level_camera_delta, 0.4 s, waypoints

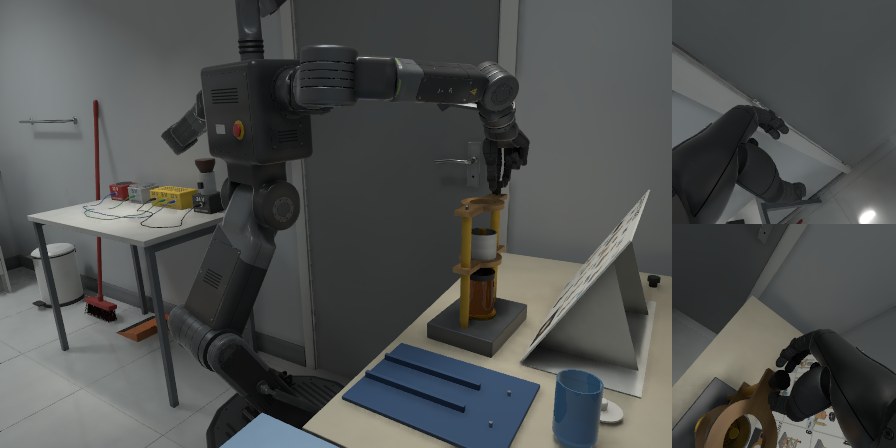R 329 195 979, -1 100 0, 57 0 82, 34, tips 15 22 124, 24 71 125, 6 72 125, -10 40 66, -21 39 59. L -231 158 1835, 0 100 0, -70 0 -72, 70, tips 15 -4 124, 24 -89 126, 6 -90 126, -10 -40 66, -22 -39 59. Base. Camera 503, -1 27 96, 100 5 0

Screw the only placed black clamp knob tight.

R501499500500415500501t500500500m500500499l500500500 L501500500500500500501t500500500i500500500m500500500r500500499l500500500 B500500500
